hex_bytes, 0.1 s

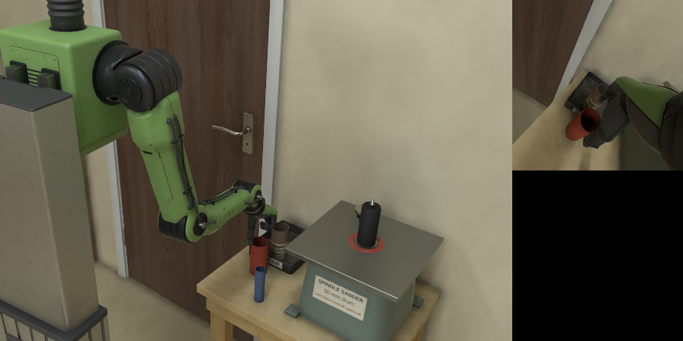R 46 918 1339, 0 100 0, 57 0 82, 52, tips 15 1 125, 14 93 126, 6 44 74, -10 40 66. Base. Camera 1057, 2 46 89, 100 -4 0

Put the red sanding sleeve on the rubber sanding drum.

7FF804802800800800740800800800800800800800800800800800800800800800
